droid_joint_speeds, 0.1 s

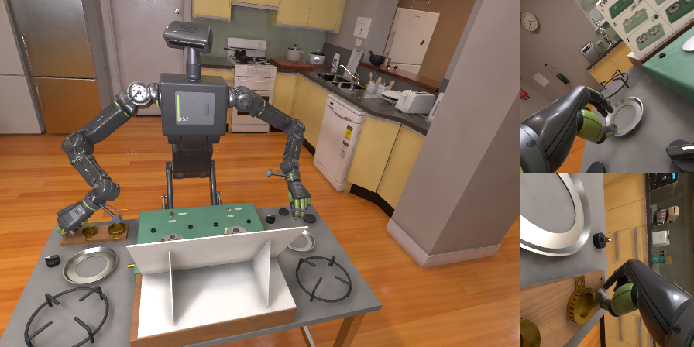R joints 30 51 -47 94 13 -105 64, 410 -460 33, -43 -36 -82, 66 -75 -1, 8, tips 15 30 124, 15 63 125, 6 43 74, -10 40 66, -21 39 60. L joints -5 64 -18 110 4 -31 62, 487 375 79, 43 1 -90, -90 0 -43, 21, tips 15 -29 125, 23 -65 126, 6 -65 125, -10 -40 66, -21 -39 60. Torso joints 425. Camera 1334 -94 799, -82 28 -50, 26 96 11

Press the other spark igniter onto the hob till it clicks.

[-0.02, 0.00, -0.03, 0.04, -0.10, -0.01, 0.08, 0.90, 0.000, 0.000, 0.000, 0.000, 0.000, 0.000, 0.000, 0.000, 0.000, 0.000, 0.000, 0.000, 0.000, 0.000, 0.000, 0.00, 0.00, 0.00, 0.00, 0.00, 0.00, 0.00, 0.78, 0.000, 0.000, 0.000, 0.000, 0.000, 0.000, 0.000, 0.000, 0.000, 0.000, 0.000, 0.000, 0.000, 0.000, 0.000, 0.000]
